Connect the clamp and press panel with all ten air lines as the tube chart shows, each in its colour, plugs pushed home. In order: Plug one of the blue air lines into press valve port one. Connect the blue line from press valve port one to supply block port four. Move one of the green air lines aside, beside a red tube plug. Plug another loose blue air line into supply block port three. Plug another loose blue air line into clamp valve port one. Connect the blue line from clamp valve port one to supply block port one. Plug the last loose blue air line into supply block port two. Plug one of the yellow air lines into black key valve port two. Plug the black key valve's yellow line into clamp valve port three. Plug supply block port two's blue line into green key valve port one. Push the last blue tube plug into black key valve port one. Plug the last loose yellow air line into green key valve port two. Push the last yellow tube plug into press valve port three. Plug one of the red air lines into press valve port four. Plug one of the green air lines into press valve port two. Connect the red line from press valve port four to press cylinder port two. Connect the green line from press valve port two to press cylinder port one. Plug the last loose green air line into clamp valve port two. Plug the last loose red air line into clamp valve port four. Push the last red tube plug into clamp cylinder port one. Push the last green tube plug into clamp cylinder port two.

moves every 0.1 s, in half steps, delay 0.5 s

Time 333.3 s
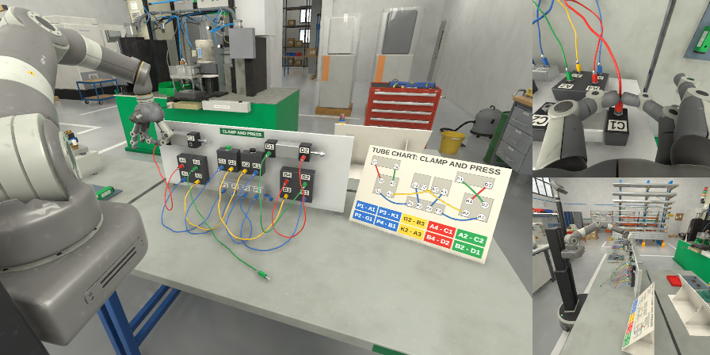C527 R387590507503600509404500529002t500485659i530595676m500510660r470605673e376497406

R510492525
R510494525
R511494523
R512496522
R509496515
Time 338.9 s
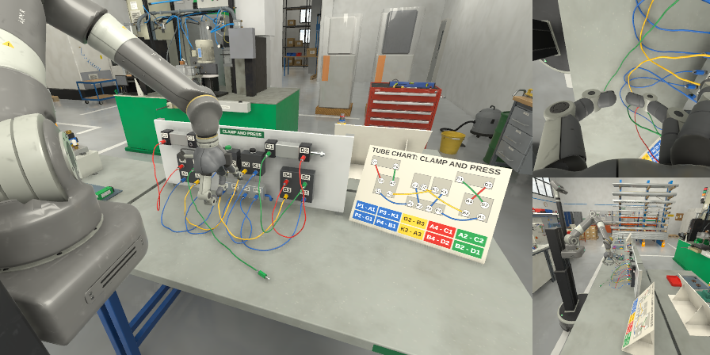C527 R462606422503600502532497595014t500480658i530625657m500517661r470625657e387473395

R569550437e581546536
R554558451e574548532
R534566467501500498500e560552528
R518564483e542550523
R506554494e527542517
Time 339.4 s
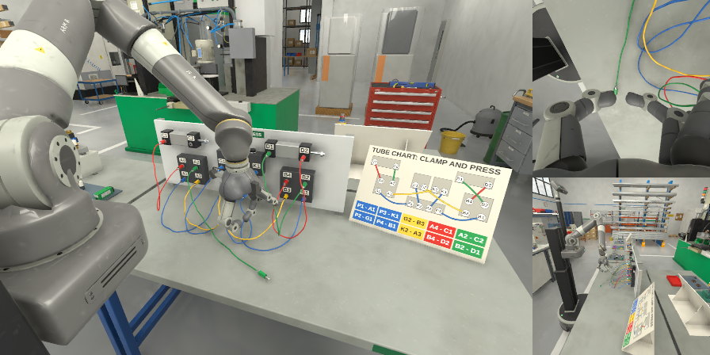C527 R483616402502600503561497579014t500480658i530625657m500517661r470625657e408478404

R501536498e512528512
R498516499
hold
hold
hold
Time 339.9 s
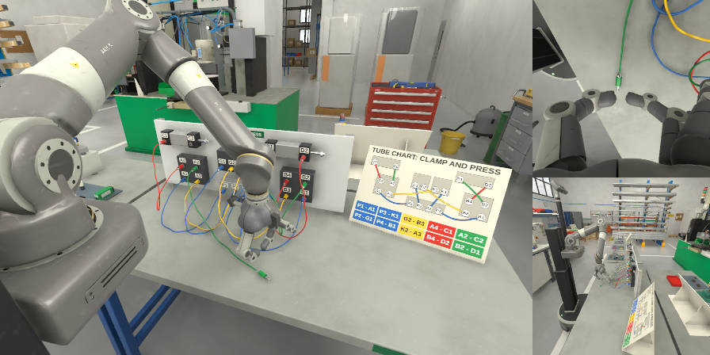C527 R493633393502600502562497578014t500480658i530625657m500517661r470625657e427491413

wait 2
R492522505500504500500
R486546508500506500500
R489556507500506500500
R494554506500504500500e513544513
R497544501e513540510
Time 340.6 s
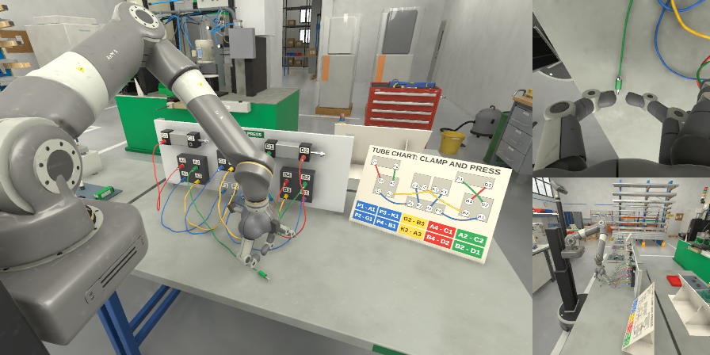C527 R493636392502600503562497578014t500480658i530625657m500517661r470625657e428495414

R500532500e509528508
R500516500e501516506
R500506500
hold
hold
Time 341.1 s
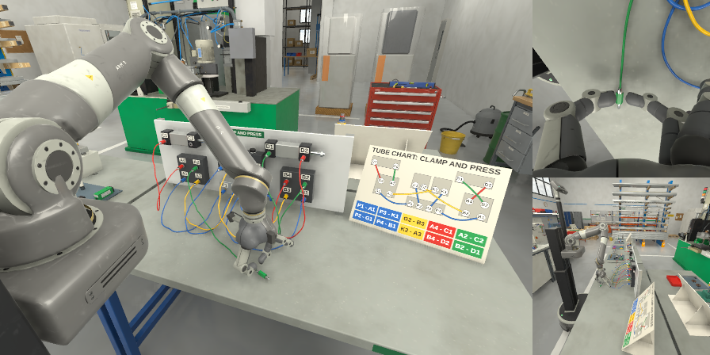C527 R491646394502600502565497576014t500480658i530625657m500517661r470625657e430503417

hold
hold
hold
Rt500505500m500494500
hold
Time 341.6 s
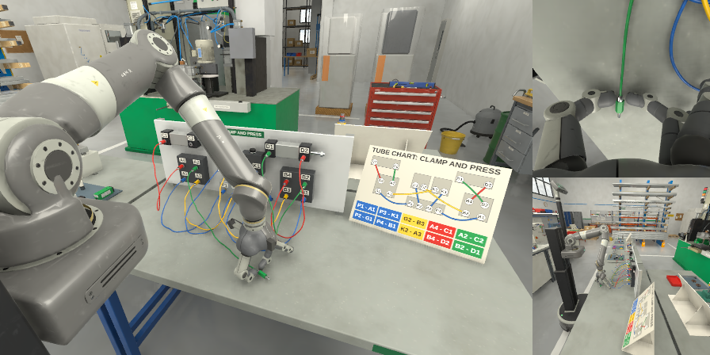C527 R491652394502600502566497575014t500480658i530625657m500517661r470625657e431507418

Rt500505500m500494500
Rt500504499m500494499
Rt500501499m500498499
Rt500502498i500498502m500495497r500499501
R500496500i500495504r500497502
R500488500t500503498i500494505m500494497r500497503
R501472498i500494505r500497503
